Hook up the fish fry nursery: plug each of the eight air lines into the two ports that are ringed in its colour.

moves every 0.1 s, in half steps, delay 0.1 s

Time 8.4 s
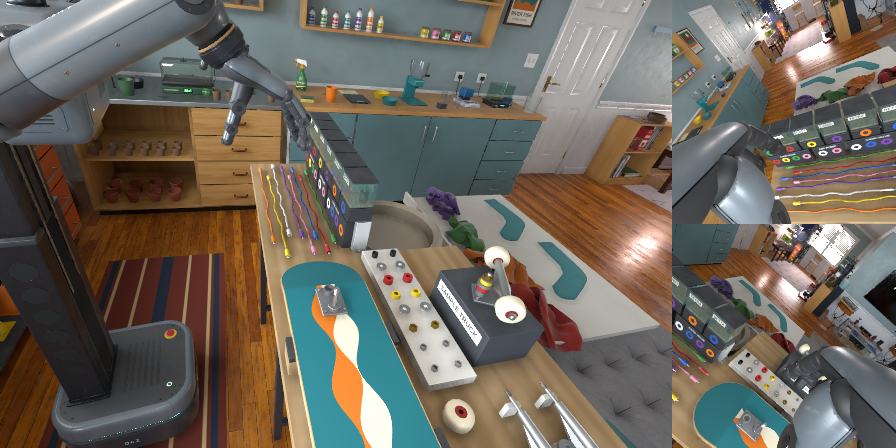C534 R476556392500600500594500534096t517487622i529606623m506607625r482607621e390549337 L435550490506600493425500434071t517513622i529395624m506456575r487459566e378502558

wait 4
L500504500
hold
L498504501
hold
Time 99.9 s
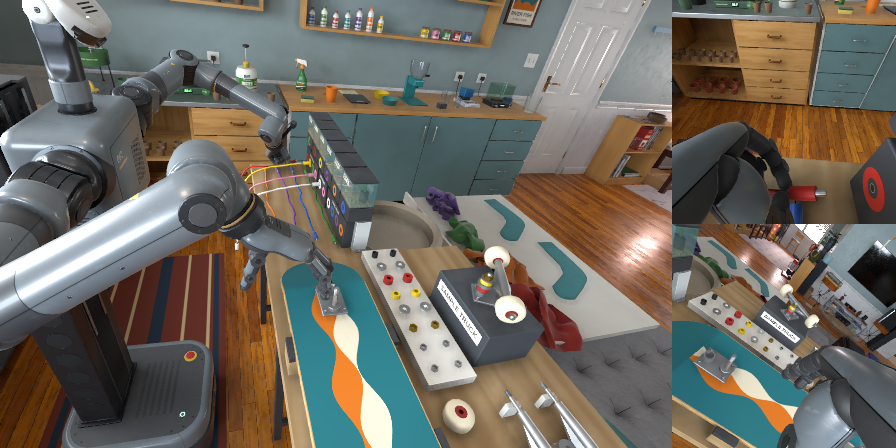C534 R490599353500600500598500521096t517487622i529606623m506607625r482607621e398592309 L469655573554583514559474424000t515463608i524448610m506456568r487459560e381572561

hold
hold
hold
Lt503494497i500506496m500500498r500499498
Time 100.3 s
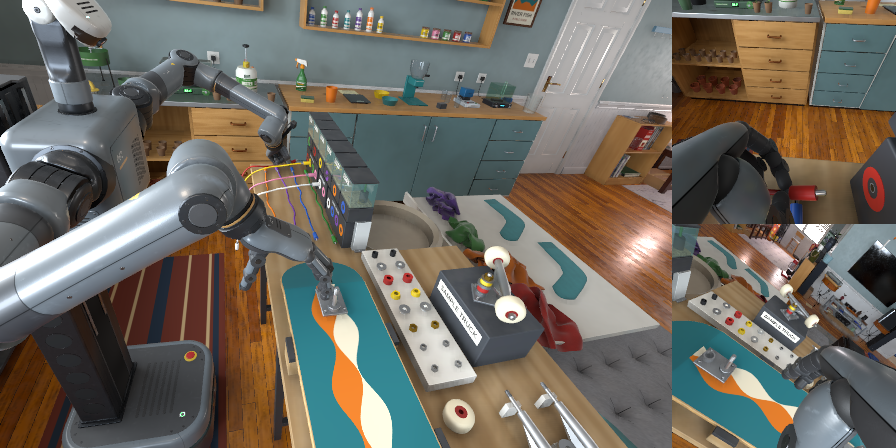C534 R490599353500600500598500521096t517487622i529606623m506607625r482607621e398592309 L469655573554583514559474424000t515464608i524448610m506456568r487459560e381572561

hold
L515500506497498500500t503493497m500500497r500499498
L534496514496494498500
L538496516497494500500t503494498i500505497m500499498r500500499
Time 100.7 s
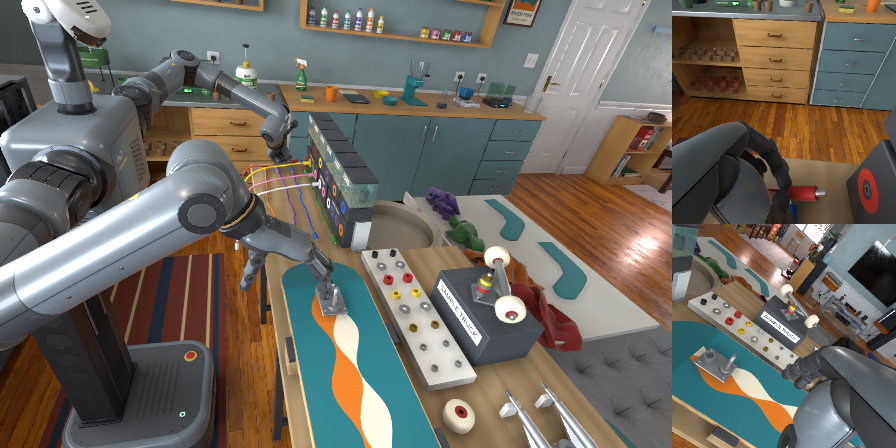C534 R490598353500600500598500521096t517487622i529606623m506607625r482607621e398592309 L471654574554583514560473425000t515463608i524448609m506456565r487458558e382573561

L532498511497494500500t503495498m500499500
L521498507m500500501r500500501
L514500504
L511500504t503494497i500506496
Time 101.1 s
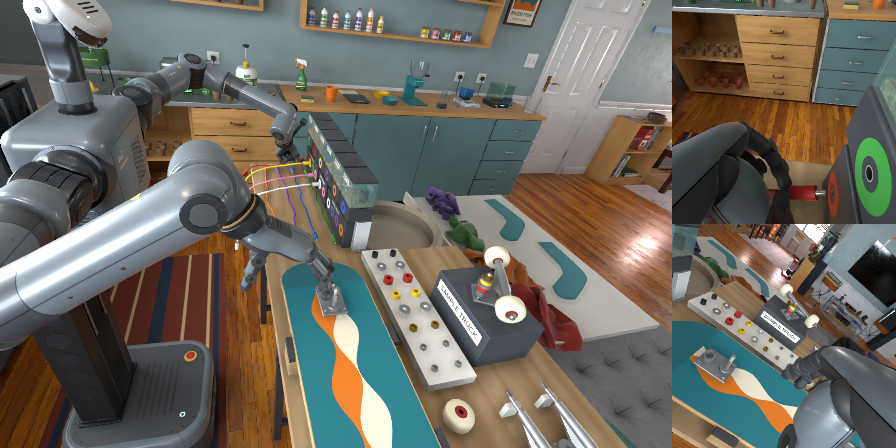C534 R490599353500600500598500521096t517487622i529606623m506607625r482607621e398592309 L477653576554583514563472427000t515463608i524448610m506455565r487458558e388574560

L510502503t503493497m500500499r500500499
L507496502
L501488502
L500480500t503493497i499507496m500500499r500500499
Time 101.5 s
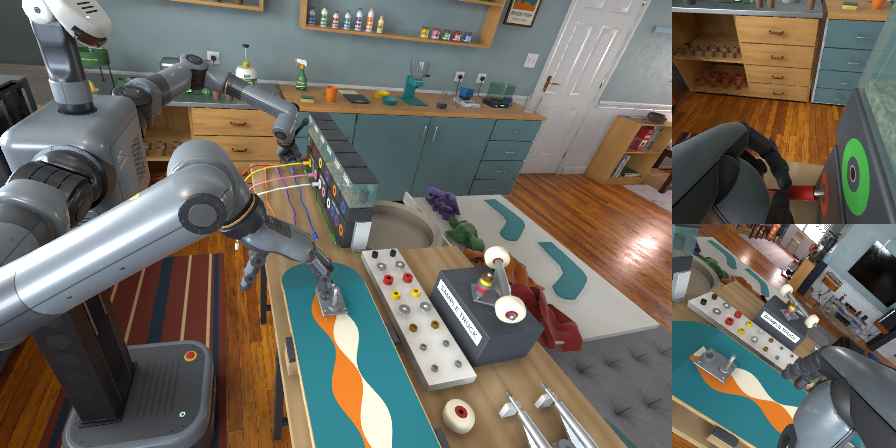C534 R490599353500600500598500521096t517487622i529606623m506607625r482607621e398592309 L479653577554583514563472427000t515463608i524448610m506455565r487458558e389575559

L502480499t503492496i499509495
L504484499t504491495i499510494
L506488498t504489495
Lt505489494i499511493
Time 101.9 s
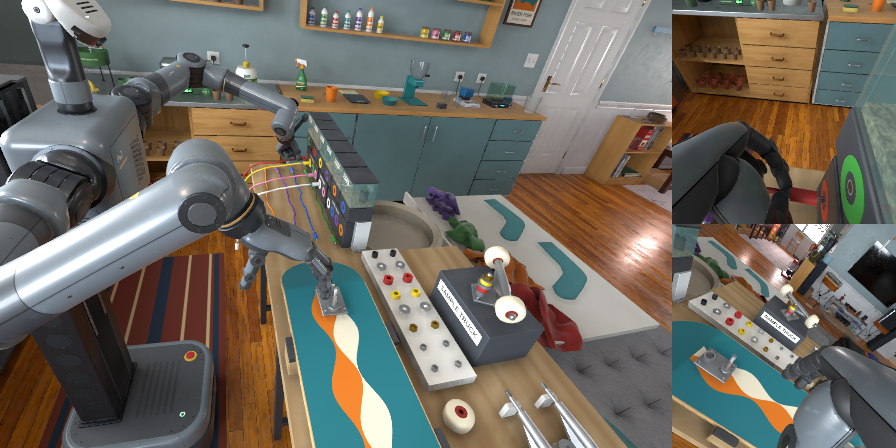C534 R490598353500600500598500521096t517487622i529606623m506607625r482607621e398592309 L478649577554583515563472428000t514463608i524448610m506455564r486458557e388573559

Lt505488494
Li499512492
Lt505487493
Li499513491
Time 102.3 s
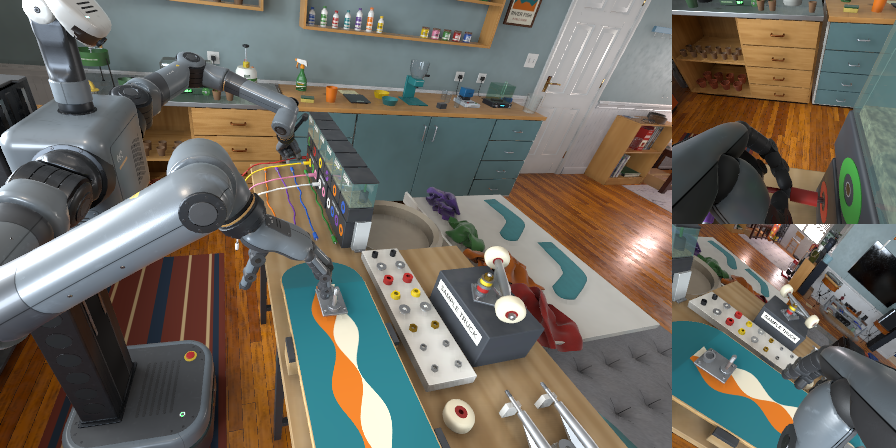C534 R490598353500600500598500521096t517487622i529606623m506607625r482607621e398592309 L478649577554583515563472428000t514462608i524448610m506455564r486458557e388573559

hold
hold
hold
hold
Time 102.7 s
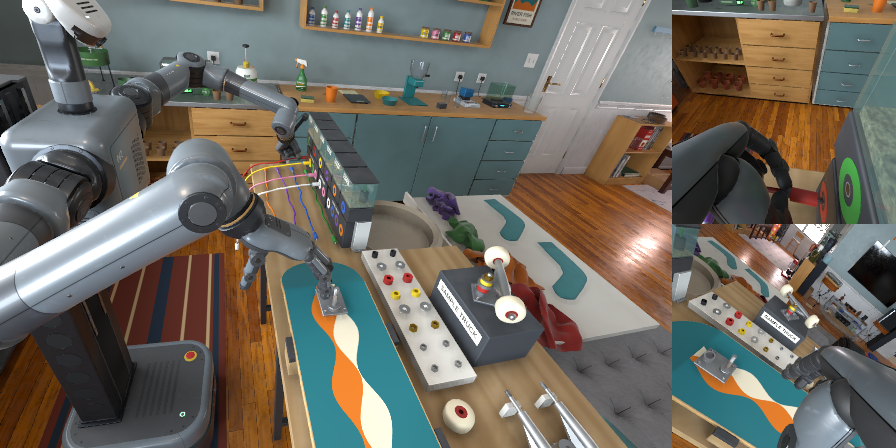C534 R490598353500600500598500521096t517487622i529606623m506607625r482607621e398592309 L478649577554583515563472428000t514462608i524448610m506455564r486458557e388573559

hold
hold
hold
hold
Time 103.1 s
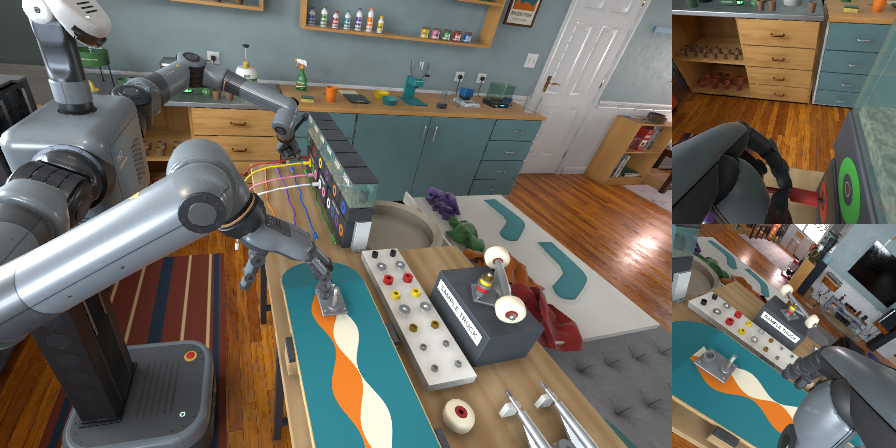C534 R490598353500600500598500521096t517487622i529606623m506607625r482607621e398592309 L478649577554583515563472428000t514462608i524448610m506455564r486458557e388573559

hold
hold
hold
hold
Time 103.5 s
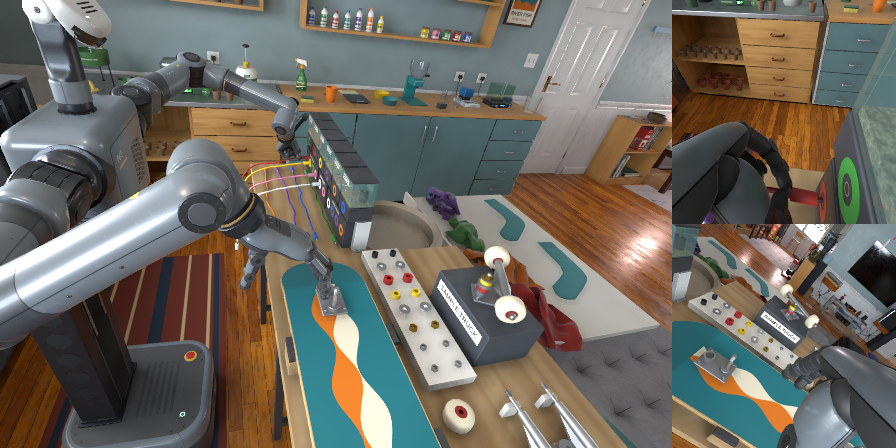C534 R490598353500600500598500521096t517487622i529606623m506607625r482607621e398592309 L478649577554583515563472428000t514462608i524448610m506455564r486458557e388573559

hold
hold
hold
hold
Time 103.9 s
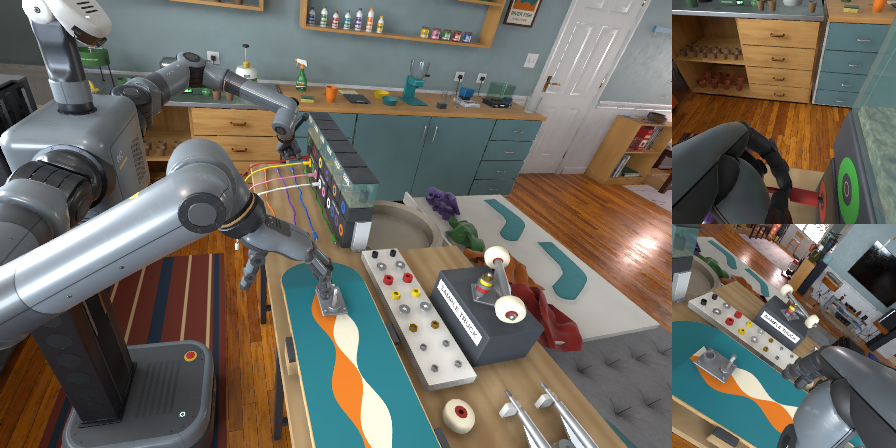C534 R490598353500600500598500521096t517487622i529606623m506607625r482607621e398592309 L478649577554583515563472428000t514462608i524448610m506455564r486458557e388573559

L511498494
L515496490
L522496493
L526498494
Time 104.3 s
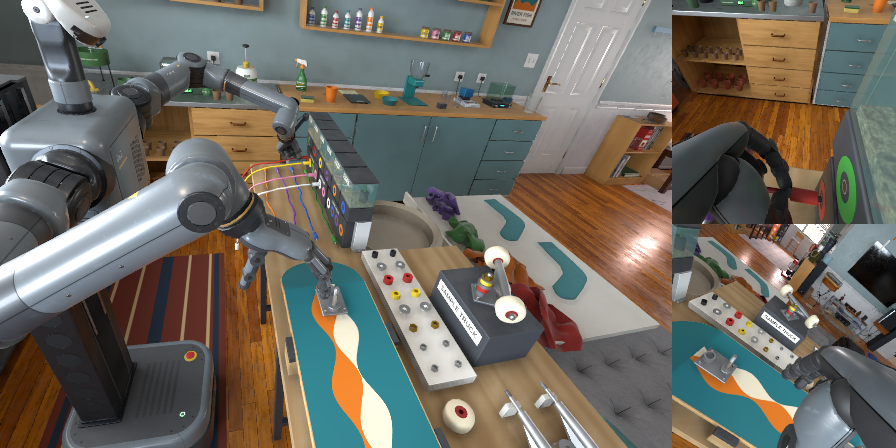C534 R490598353500600500598500521096t517487622i529606623m506607625r482607621e398592309 L479648577553583515564472428000t514462608i524448610m506455564r486458557e388573559

L529500495
L526502494
L529502495
R506506498 L526500494
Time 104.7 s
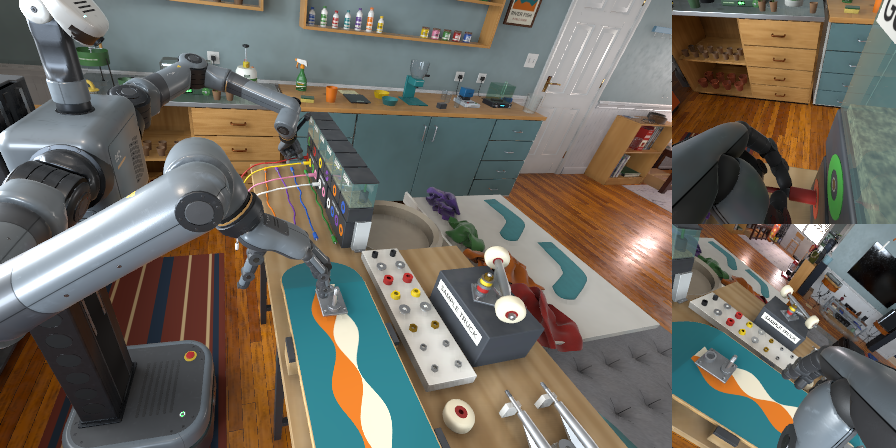C534 R489598353500600500598500521096t517487622i529606623m506607625r482607621e398592309 L480648577553583515564472429000t513461608i524447610m506455564r486458557e390574559

L518500494
L508502494
L502504493
L499504493
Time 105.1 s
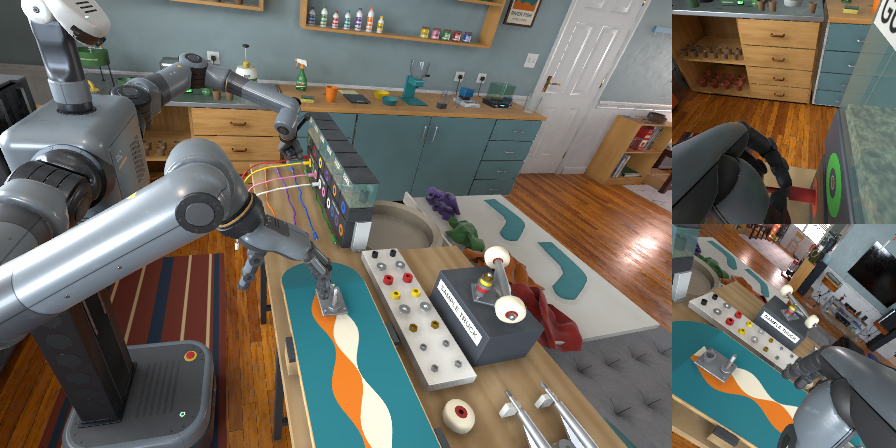C534 R490598353500600500598500521096t517487622i529606623m506607625r482607621e398592309 L480648577554583515564472428000t513461608i525446610m506455564r486458557e390574559

R503504500 L499502496
hold
R501502502
L501500494
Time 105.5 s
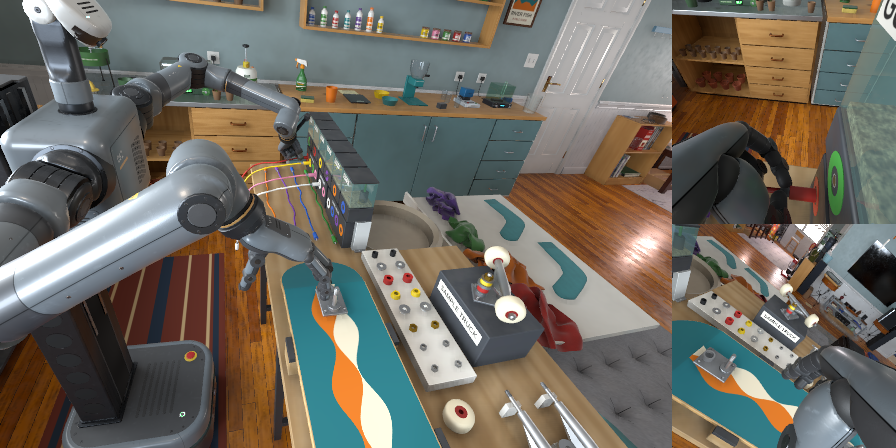C534 R490599353500600500598500521096t517487622i529606623m506607625r482607621e398592309 L480648576554583515563472428000t513461608i525446610m506455564r486458557e389573559

hold
hold
hold
hold
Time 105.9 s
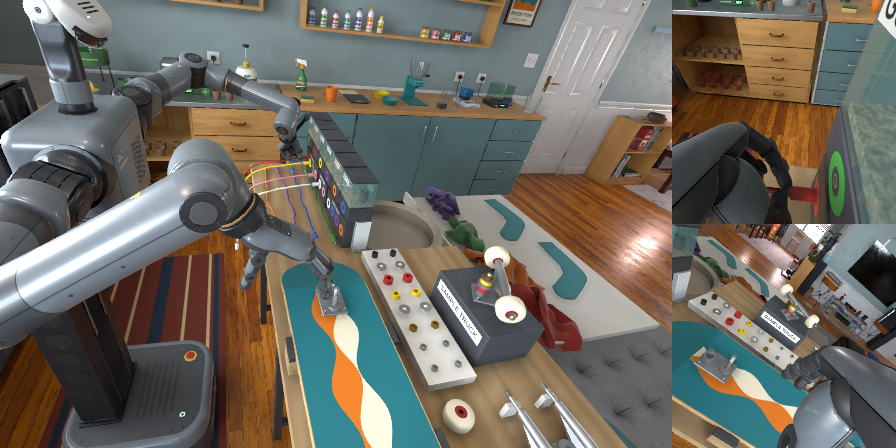C534 R490599353500600500598500521096t517487622i529606623m506607625r482607621e398591309 L480648576554583515563472428000t513462608i524446611m506455564r486458557e389573559

hold
hold
hold
R499502496 L501500494
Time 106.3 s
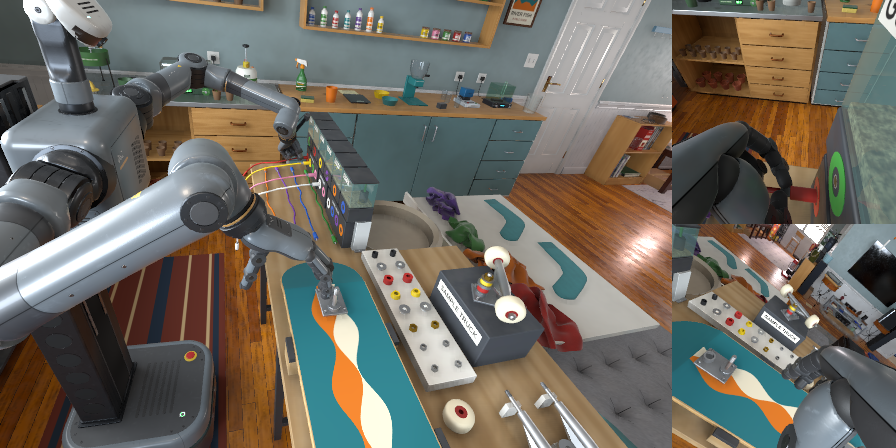C534 R490599353500600500598500521096t517487622i529606623m506607625r482607621e398591309 L480648576554583515563472428000t513462608i524446611m506455564r486458557e389573559

hold
hold
hold
hold
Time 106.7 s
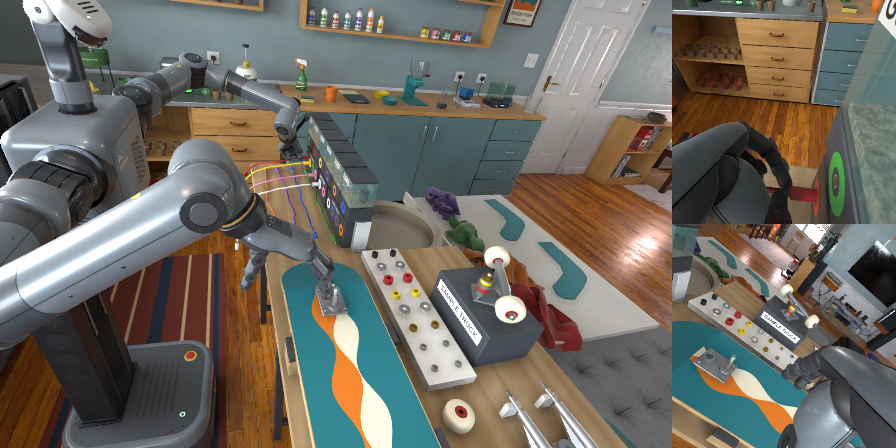C534 R490598353500600500598500521096t517487622i529606623m506607625r482607621e398592309 L480648576554583515563472428000t513462608i524446611m506455564r486458557e389573559

hold
hold
hold
L499500498500500500500
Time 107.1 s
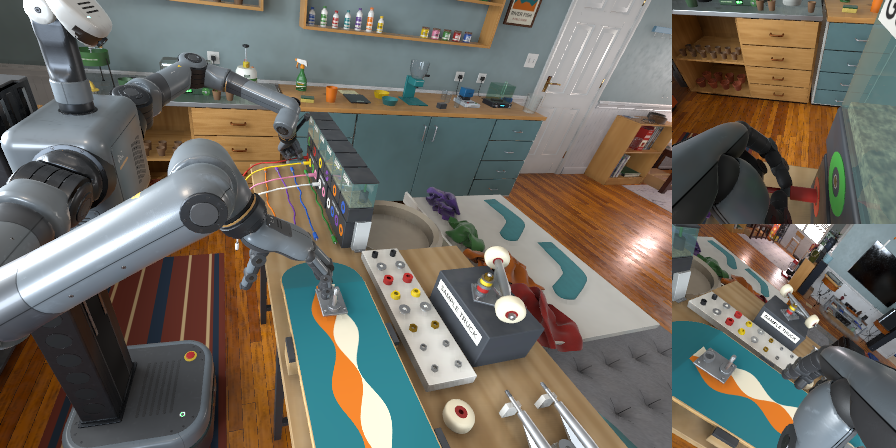C534 R490598353500600500598500521096t517487622i529606623m506607625r482607621e398592309 L480648576554583515563472428000t513462608i524446611m506455564r486458557e389573559

hold
hold
hold
hold
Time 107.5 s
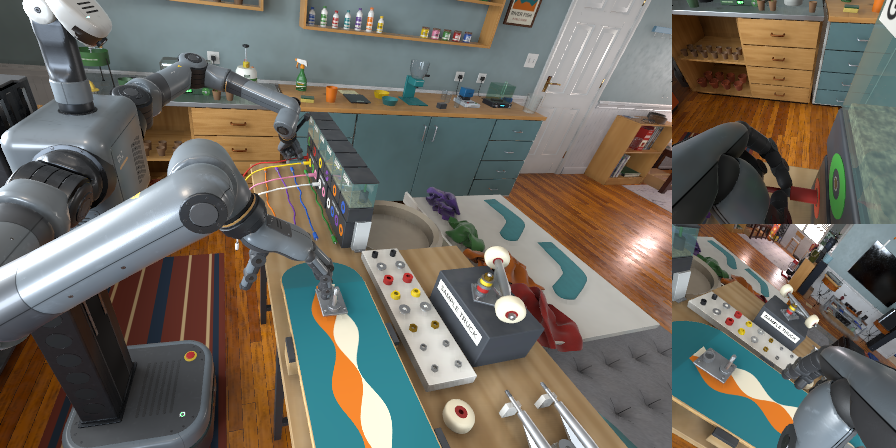C534 R490598353500600500598500521096t517487622i529606623m506607625r482607621e398592309 L480648577553583515564472428000t514462608i524447610m506455564r486458557e389574559

L502500496t505490494i499512491m500500501
L502500493t505497497i500504495m500501505r500501504
L504500492502504499500t504506500i501494498m500499507r500500507
L503500495t503509501i501490499m500500509r500500507
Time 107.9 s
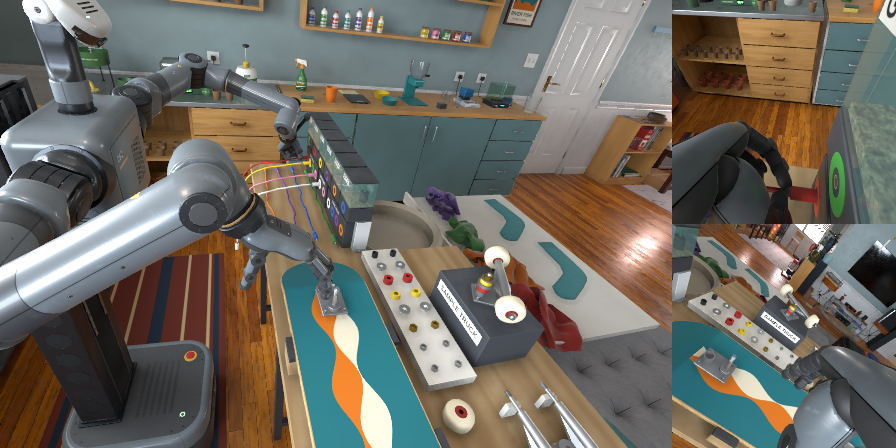C534 R490598353500600500598500521096t517487622i529606623m506607625r482607621e398592309 L480648576553583515564472428000t514462608i524447610m506456565r487458557e389574559

Lt502509501i501491500r500500507
Lt501505500m500501504r500501507
Li500499500r500501506
Lr500501504
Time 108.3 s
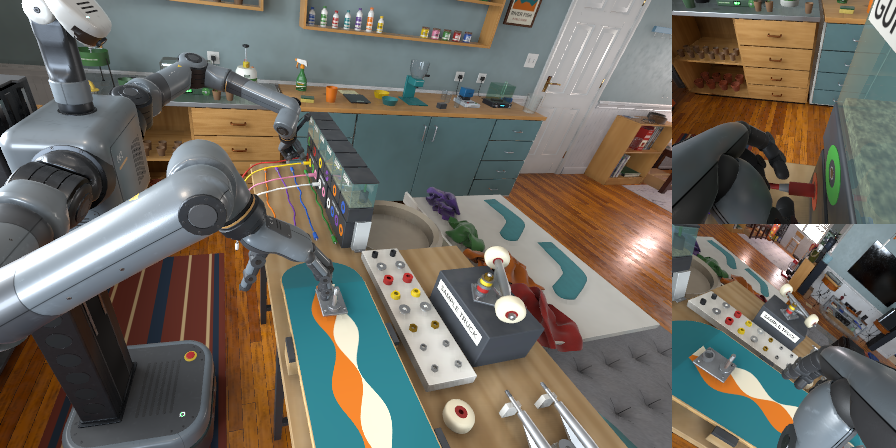C534 R490599352500600500598500521096t517487622i529606623m506607625r482607621e398591309 L481648575554583514562472427008t518471608i525436609m506456574r487459568e389573559

R500502503 L496498501
L493490501r500501500
L486480498r500500499
L475468494r500500498
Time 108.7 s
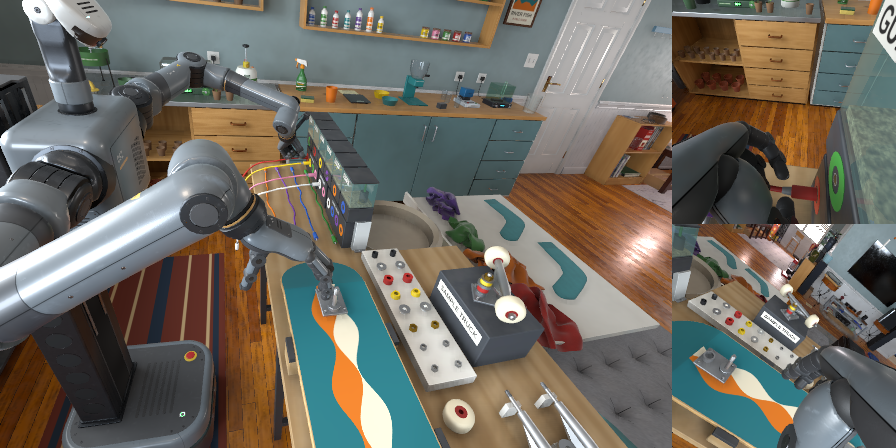C534 R490599353500600500598500521096t517487622i529606623m506607625r482607621e398591309 L480647576554583515562472427008t518471608i525437609m506456575r487460570e388573559

R499502498 L467458488r500499498
L459452481500504500500r500499498
R499502498 L456454471501510502500
L458462457502516506500t499499500r500500499
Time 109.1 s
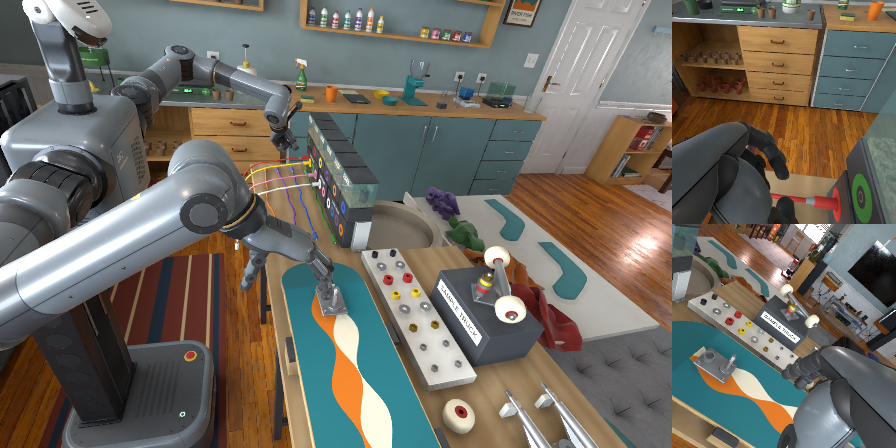C534 R490599353500600500598500521096t517487622i529606623m506607625r482607621e398591309 L472637573554583514561472426008t518471608i525437609m506456575r487459567e380569560

L471470441505524509500
R500502500 L486482427507534512500
L497492416510544515500
L505496407511548514500
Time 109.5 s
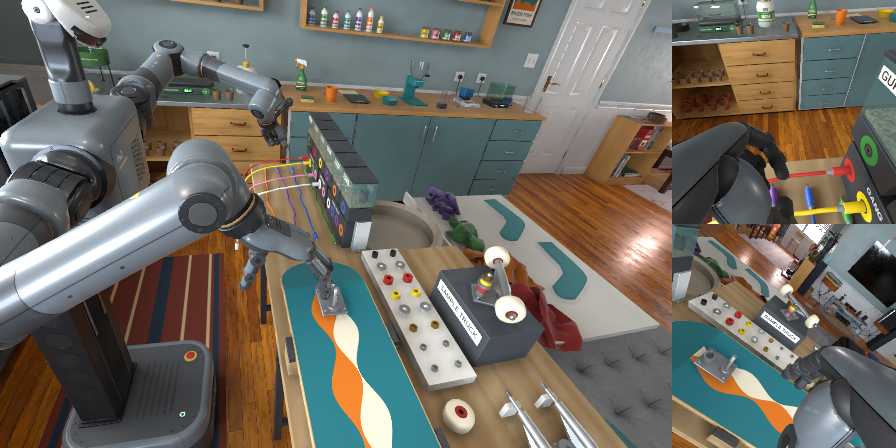C534 R490598353500600500598500521096t517487622i529606623m506607625r482607621e398591309 L466631558550586506545480413007t517470608i525437609m506456575r487460567e372566560

L509500401511550514500
L510502400511550517500
L513504398511550517500e543492494
L515508394510550515500
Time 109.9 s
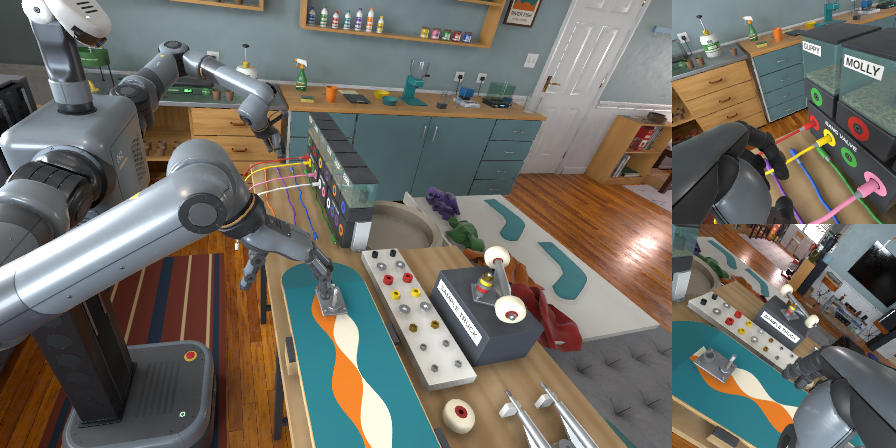C534 R490598353500600500598500521096t517487622i529606623m506607625r482607621e398592309 L467630537540591496510491401007t517470608i525437609m506456575r487460567e377566560

L514512389510548515500
L515514386510548515500
L516516385508548514500
L518516384508546514500
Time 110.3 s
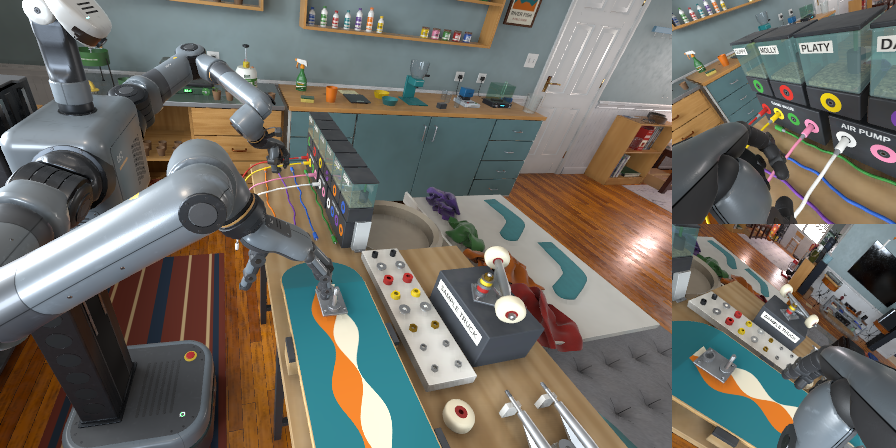C534 R490598353500600500598500521096t517487622i529606623m506607625r482607621e398592309 L470633512527596491474498403007t517470608i525437609m506456575r487460567e391566557

L518518384508546514500e586496457
L517522387508544514500
L517530390510542513500
L517538392509538511500
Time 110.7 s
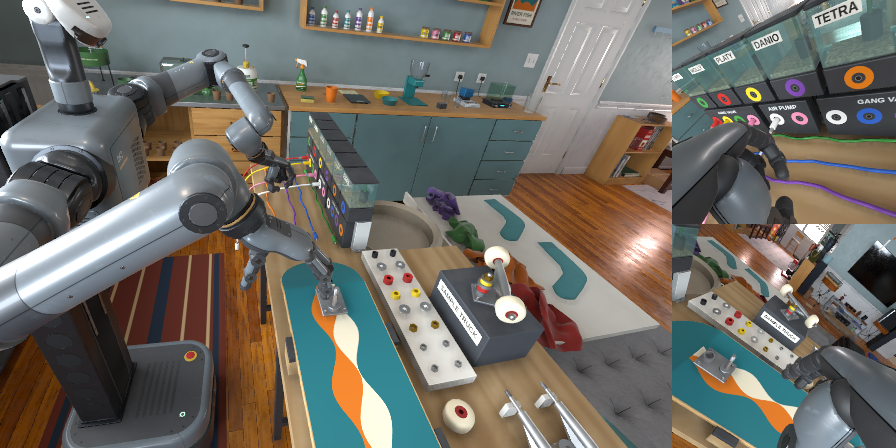C534 R490599353500600500598500521096t517487622i529606623m506607625r482607621e398592309 L473637487513599491443500418007t517470608i525437609m506456575r487460567e410566548

L517546405505530509500
L516554424502520506500
L512550447500512503500
L508534468500506500500
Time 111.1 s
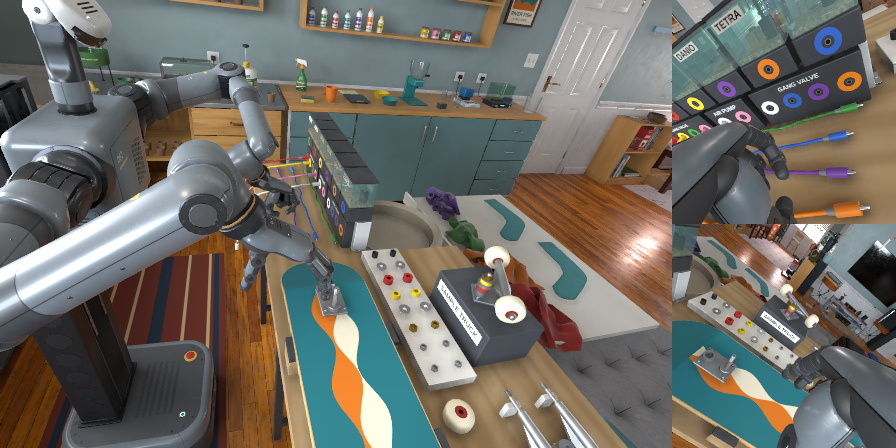C534 R490599353500600500598500521096t517487622i529606623m506607625r482607621e398592309 L476647467505600494428500431007t517470608i525437609m506456575r487460567e426572534

L505520483
hold
hold
hold
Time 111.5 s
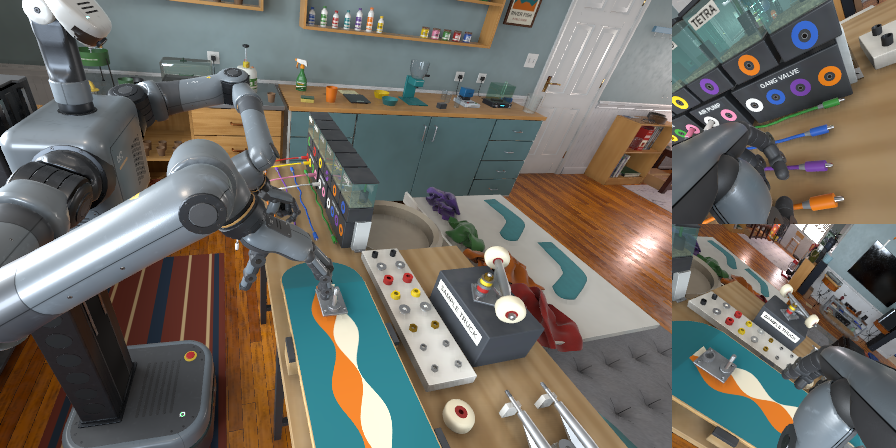C534 R490599353500600500598500521096t517487622i529606623m506607625r482607621e398592309 L477651464505600494427500432007t517470608i525437609m506456575r487460567e430574530

hold
L499518493
L499534486498498501500
L500538487
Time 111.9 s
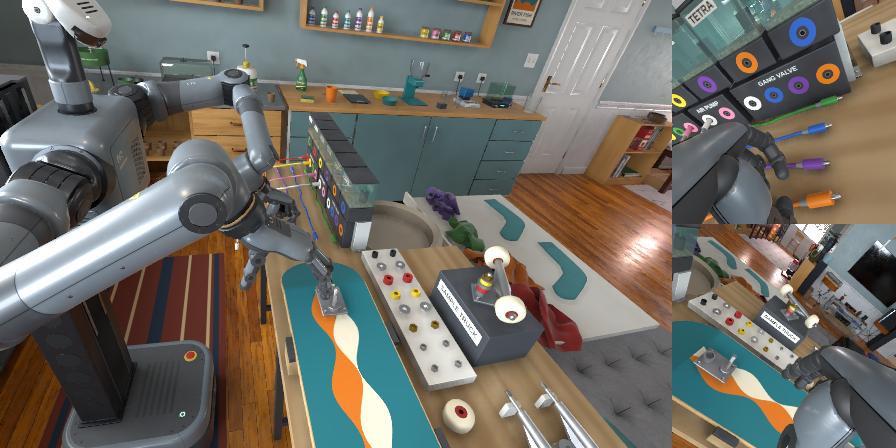C534 R490598353500600500598500521096t517487622i529606623m506607625r482607621e398592309 L477652464505600494427500432007t517470608i525437609m506456575r487460567e431575529

L501532492
L499524496
L499518498
L498512501
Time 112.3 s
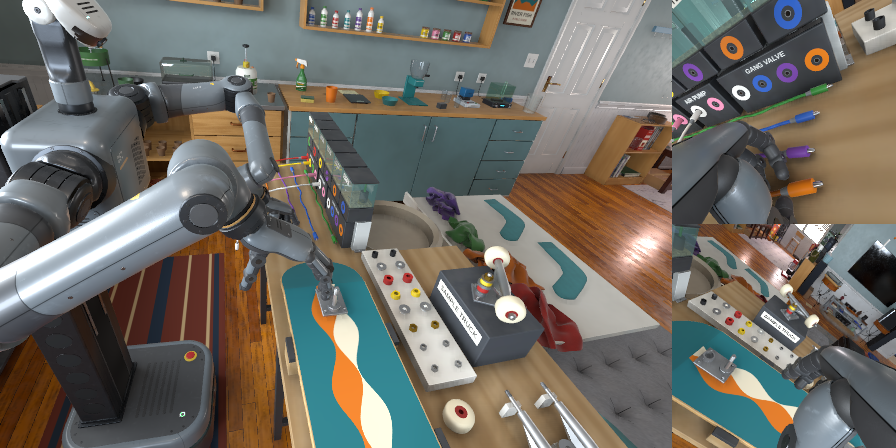C534 R490599353500600500598500521096t517487622i529606623m506607625r482607621e398592309 L476659461505600493427499431007t517470608i525437609m506456575r487460567e433579527

L500508500
L500508500
Lt501501500
hold
Lt501501501
Lt500499501i500502500
Lt500496501i500504501
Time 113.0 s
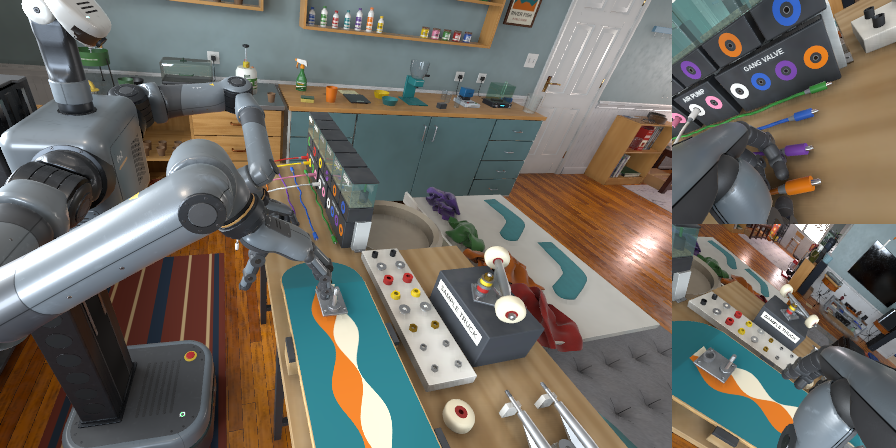C534 R490599353500600500598500521096t517487622i529606623m506607625r482607621e398592309 L476660461505600493427499431007t517470607i525437608m506456575r487460567e433580527

hold
Li500505500
Lt500498500i500505500
Lt500498500i500505500
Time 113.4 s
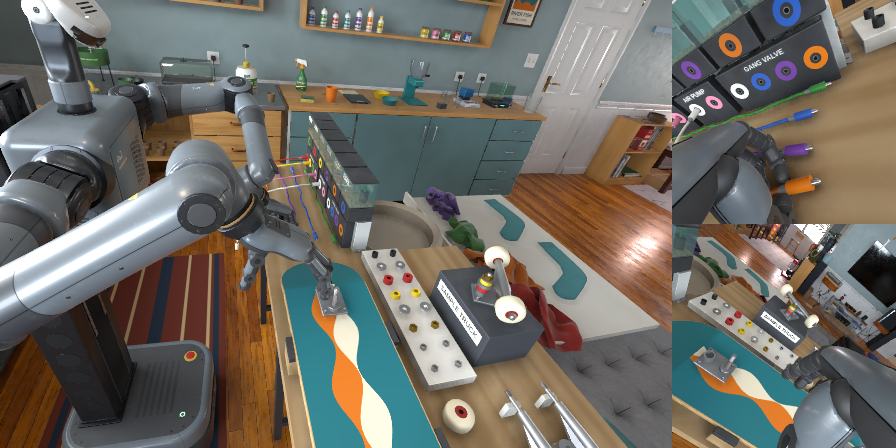C534 R490598353500600500598500521096t517487622i529606623m506607625r482607621e398592309 L476659461505600493427499431002t517467607i525441609m506456575r487460567e433580527

Lt500497500i500505500
Li500499500
Lt500499500i500501499
Lt501495498i500505497m500500498r500500498
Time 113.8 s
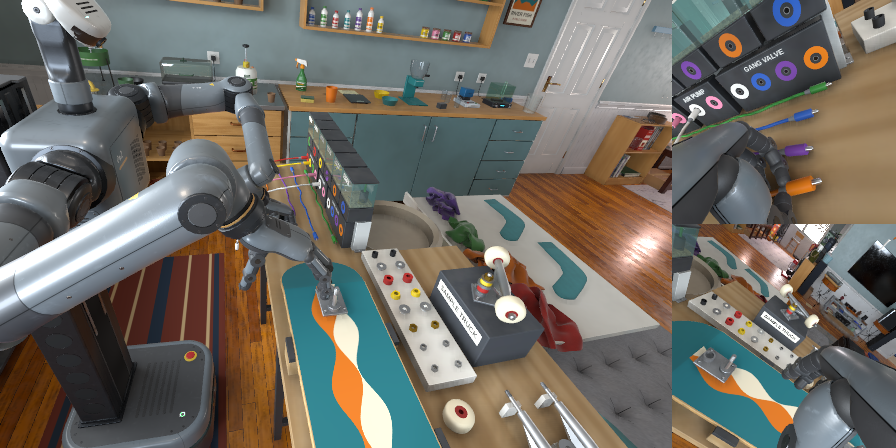C534 R490598353500600500598500521096t517487622i529606623m506607625r482607621e398592309 L476659461505600493427499431000t517466607i525445609m506456575r487460567e433580527

Lt501492496i499510494m500500497r500500497
Lt501490495i499511494m500500497r500500497
L501502502m500500497r500500497
L500490503t502490496m500500497r500500497
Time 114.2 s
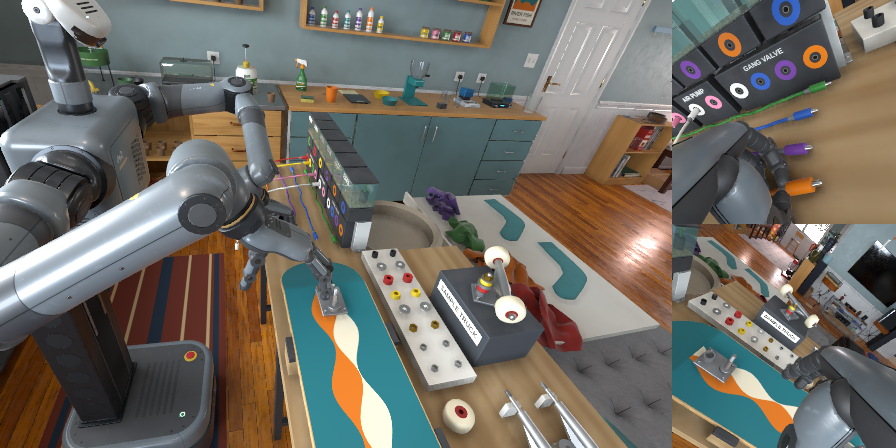C534 R490599353500600500598500521096t517487622i529606623m506607625r482607621e398592309 L476660461505600493427499431000t517464606i524447608m506456572r487460564e433580527

L498474501m500500497r500500497
L500454500t502493498i499507497m500500497r500500497
L500442500t502496499i500504498m500500497r500500497
L500448500m500500497
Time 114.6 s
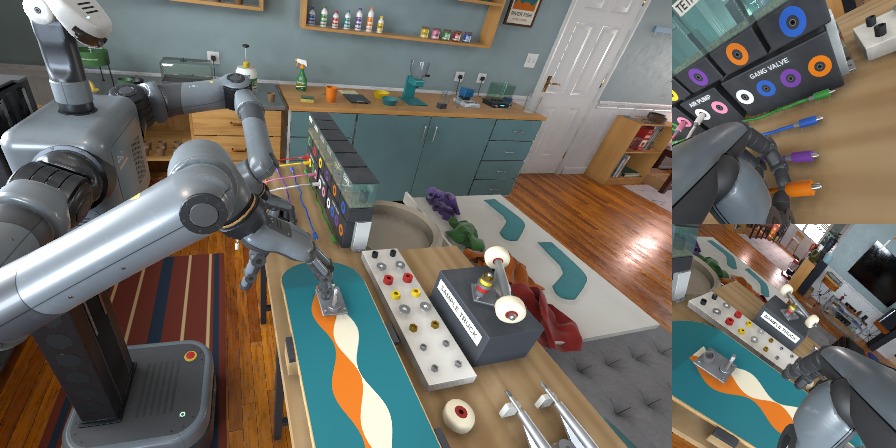C534 R490599353500600500598500521096t517487622i529606623m506607625r482607621e398592309 L476654462505600493427499431000t516464606i524447608m506456568r487460560e432577528

L500462500i500505497m500500497r500499498
L500482500t502495498
hold
Lm500499499r500499499
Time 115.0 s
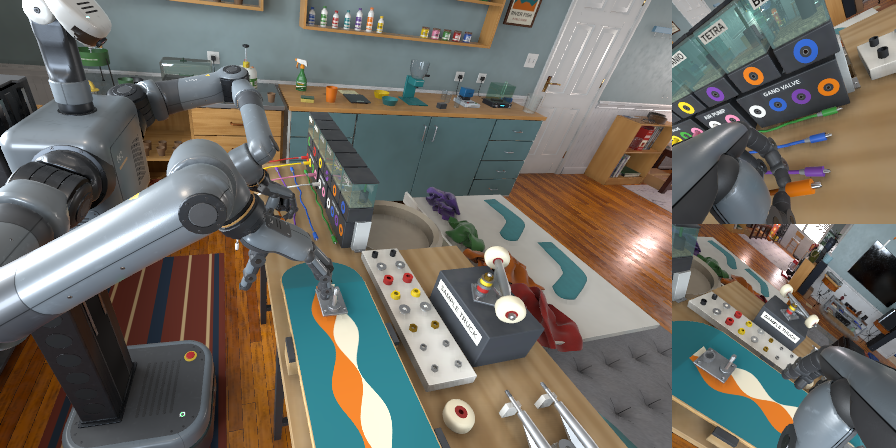C534 R490598353500600500598500521096t517487622i529606623m506607625r482607621e398592309 L476645461505600493427499431000t516465607i524447609m506456565r487459558e431572529

L500502500
L500494500497498500500
L498450501486498498500
L500404503473498496500
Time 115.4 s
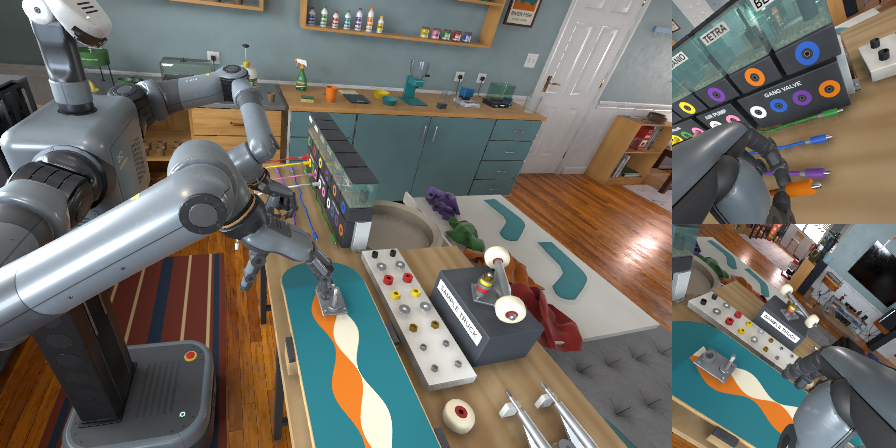C534 R490599353500600500598500521096t517487622i529606623m506607625r482607621e398592309 L476643461505599491428497431000t516464607i524447609m506455564r487458557e430572529

L498382504467496493500t502494498i500506497r500499500
L497382502465496495500t502493497i500507496
L498382501466496496500t502492497i499508496
L500384500468494495500t502491496i499509495
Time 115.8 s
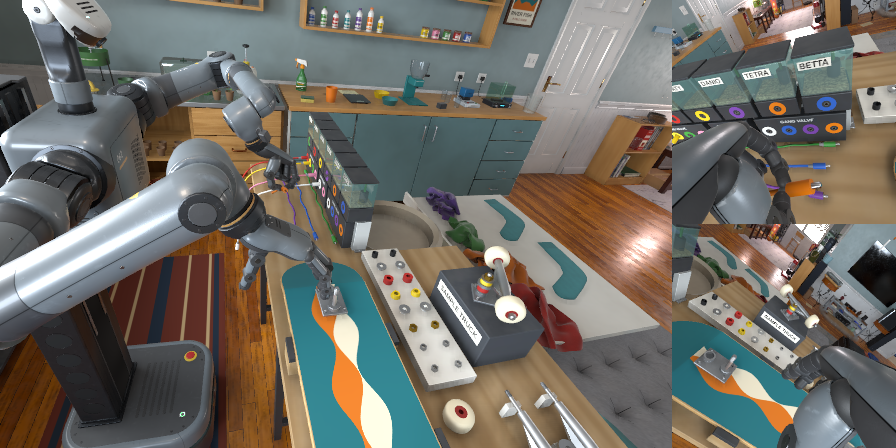C534 R490598353500600500598500521096t517487622i529606623m506607625r482607621e398592309 L476617461510594467430483431000t516464607i524447609m506455564r486457557e420565539

L500384500471492495500t502490495i499510494
L500384500473490496500t503488495i499511493
L498384501475488497500e474468506
L498382501476486496500
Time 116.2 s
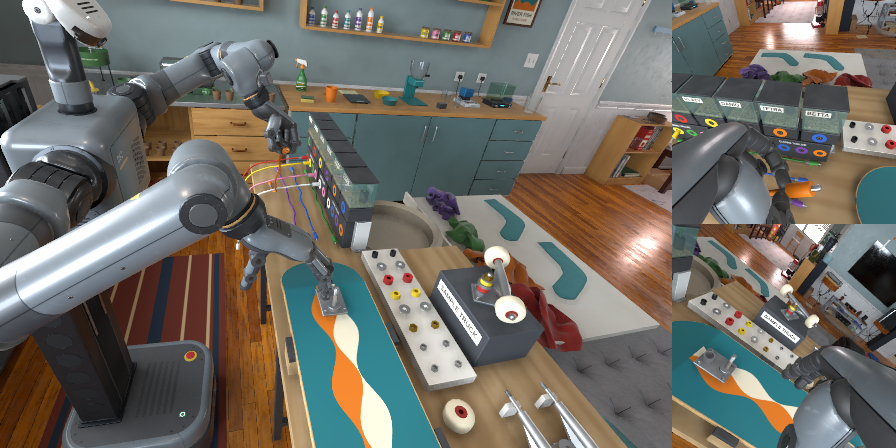C534 R490599353500600500598500521096t517487622i529606623m506607625r482607621e398592309 L477591460516584449433471431000t516464607i524448609m506455564r486457557e411561545

L500382500478486495500
L500384500479486496500
L499386498479484496500
L496388498479482496500
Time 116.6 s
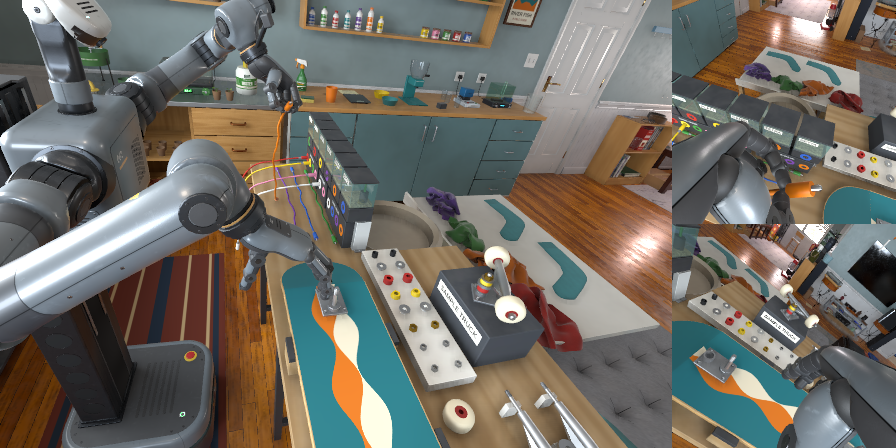C534 R490599353500600500598500521096t517487622i529606623m506607625r482607621e398592309 L477567460524575439439462430000t516464607i524448609m506455564r486457557e408554544

L488394494479480496500
L477406487480476498500
L461428477486470501500e494452467
L447452468490464503500
